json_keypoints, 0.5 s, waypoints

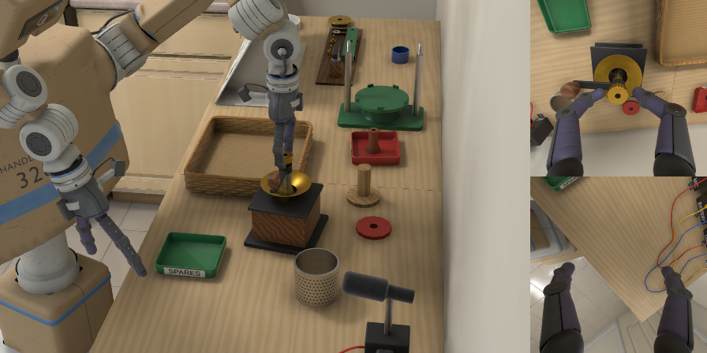R 349 -150 200, 27 11 -96, 94 -26 24, 126, tips 0 -74 146, 0 74 147. L 418 274 185, 0 0 -100, -29 96 0, 41, tips 0 29 146, 0 -28 146. Base. Camera 1130 -925 1025, -45 71 -54, 86 52 -3
{"right": {"points": [316.4, -163.1, 315.1, 280.5, -131.5, 183.0, 417.4, -169.1, 217.6], "thumb": [0.0, -74.4, 146.1], "index": [0.0, 73.7, 146.7]}, "left": {"points": [418.3, 273.9, 305.0, 409.6, 303.3, 185.1, 427.4, 245.1, 184.9], "thumb": [0.0, 29.0, 145.9], "index": [0.0, -28.5, 146.3]}, "base": [0.0, 0.0, 0.000]}

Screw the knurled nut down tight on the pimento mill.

{"right": {"points": [316.5, -163.1, 314.9, 280.5, -131.5, 182.8, 417.4, -169.1, 217.4]}, "left": {"points": [419.7, 274.2, 305.1, 393.7, 279.0, 185.2, 445.0, 269.9, 185.1], "thumb": [0.0, 24.0, 145.9], "index": [0.0, -24.5, 146.3]}}
